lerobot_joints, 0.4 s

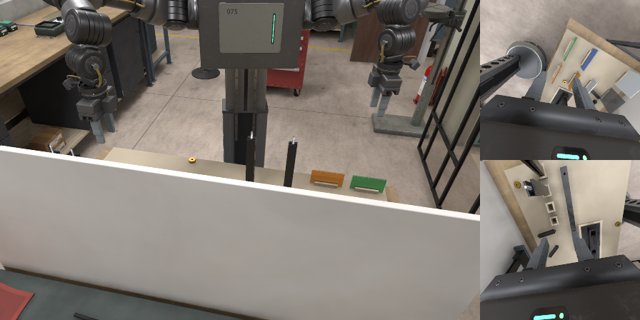R joints 124 47 -130 97 -73 20 59, 522 -421 1172, 0 1 -100, -97 24 0, 46. L joints 135 54 -132 128 -72 17 67, 410 379 1183, 0 0 -100, 100 0 0, 50. Torso joints 886. Base. Camera 1350 -84 1722, -79 3 -62, 3 100 1
{"right_j1.pos": 123.6, "right_j2.pos": 47.4, "right_j3.pos": -130.1, "right_j4.pos": 97.2, "right_j5.pos": -73.1, "right_j6.pos": 20.3, "right_j7.pos": 58.5, "right_grip.pos": 42, "left_j1.pos": 134.7, "left_j2.pos": 53.9, "left_j3.pos": -132.3, "left_j4.pos": 127.5, "left_j5.pos": -72.1, "left_j6.pos": 17.1, "left_j7.pos": 66.8, "left_grip.pos": 46, "t1.pos": 885.6, "forward.pos": 0.0, "left.pos": 0.0, "turn_left.pos": 0.0}

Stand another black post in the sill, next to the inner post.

{"right_j1.pos": 124.1, "right_j2.pos": 50.6, "right_j3.pos": -136.3, "right_j4.pos": 83.0, "right_j5.pos": -73.9, "right_j6.pos": 22.8, "right_j7.pos": 40.8, "right_grip.pos": 42, "left_j1.pos": 134.7, "left_j2.pos": 53.9, "left_j3.pos": -132.3, "left_j4.pos": 127.4, "left_j5.pos": -72.1, "left_j6.pos": 17.1, "left_j7.pos": 66.8, "left_grip.pos": 46, "t1.pos": 885.5, "forward.pos": 0.0, "left.pos": 0.0, "turn_left.pos": 0.0}
